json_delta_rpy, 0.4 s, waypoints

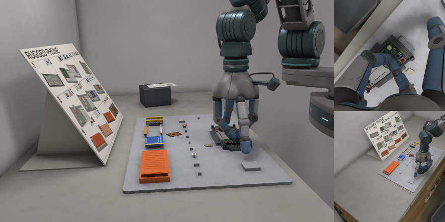R 423 172 32, -1 0 -100, 99 11 -1, 0, tips 0 -6 156, 97 0 156, 0 6 156, -109 0 150. Camera 524 933 286, 9 -97 -24, -100 -8 -4

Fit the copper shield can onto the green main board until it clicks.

{"arm": {"position": {"x": 0.2, "y": 0.3, "z": -8.6}, "rotation": {"roll": 0.1, "pitch": -0.1, "yaw": 0.0}, "thumb": {"thumb_x": 0.0, "thumb_y": 28.2, "thumb_z": -21.5}, "index": {"index_x": -0.5, "index_y": 0.0, "index_z": 0.2}, "middle": {"middle_x": 0.0, "middle_y": -40.0, "middle_z": -36.6}, "ring": {"ring_x": 0.0, "ring_y": 0.0, "ring_z": -0.1}}}
